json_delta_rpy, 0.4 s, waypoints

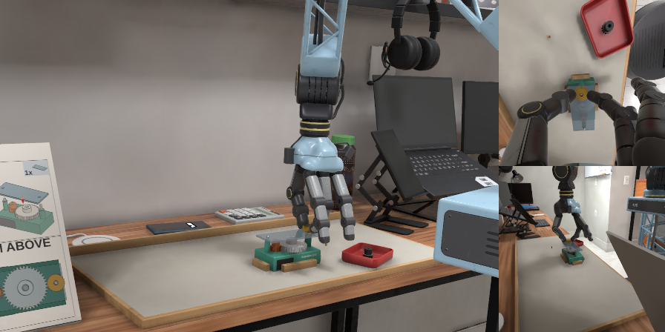R 605 -65 100, -1 0 -100, -95 30 1, 18, tips 0 -23 175, 30 95 176, 0 19 177, -30 98 175. Base. Camera -203 962 422, 68 -71 -16, -72 -70 5

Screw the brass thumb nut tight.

{"arm": {"position": {"x": -1.6, "y": 0.3, "z": 1.1}, "rotation": {"roll": -0.1, "pitch": -0.2, "yaw": 3.1}, "grip": 0.13, "thumb": {"thumb_x": 0.0, "thumb_y": -1.0, "thumb_z": 0.0}, "index": {"index_x": 0.0, "index_y": -0.4, "index_z": 0.2}, "middle": {"middle_x": 0.0, "middle_y": 0.7, "middle_z": 0.7}, "ring": {"ring_x": 0.0, "ring_y": 0.3, "ring_z": 0.2}}, "base": {"forward": 0.1, "left": 0.0, "turn_left": 0.0}}
